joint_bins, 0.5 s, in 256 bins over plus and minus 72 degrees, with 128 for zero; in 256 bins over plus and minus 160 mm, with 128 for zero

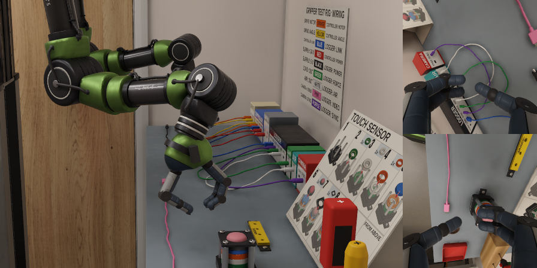R joints 37 5 94 -30 -111 -56, 391 -508 124, 20 -10 -98, 95 26 17, 25, tips 0 -22 129, 12 21 131, -12 20 131. L joints -27 -3 107 -8 -111 -11, 460 45 151, 48 -23 -85, -65 55 -52, 15, tips 0 17 130, 12 -15 130, -12 -15 131. Torso joints 825. Base. Camera 288 -1551 527, 10 97 -23, 100 -10 1

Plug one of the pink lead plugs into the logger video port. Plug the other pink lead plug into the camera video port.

139 134 112 129 129 138 50 128 128 128 128 128 128 128 128 128 124 119 124 160 129 178 30 128 128 128 128 128 128 128 128 128 128 128 128 128
